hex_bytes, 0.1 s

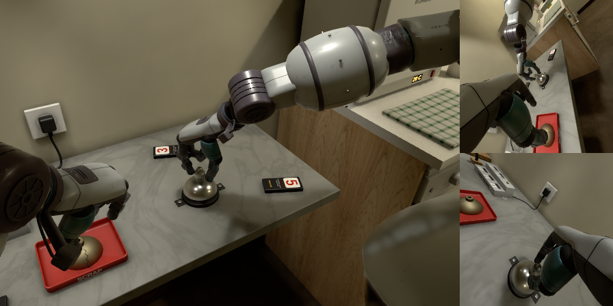R -61 564 711, 0 100 1, -87 0 49, 16, tips 21 32 153, 23 84 155, 9 53 91. L -207 452 421, -24 95 21, -51 6 -86, 38, tips 22 -18 153, 22 -99 155, 8 -54 93. Camera 640, 1 58 81, 100 -2 0

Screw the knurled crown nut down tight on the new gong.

7FF7FF8007FC80A6B4DC48008008008008008007FA80B80C8007FE800800800800AD7800800800800800800800800800
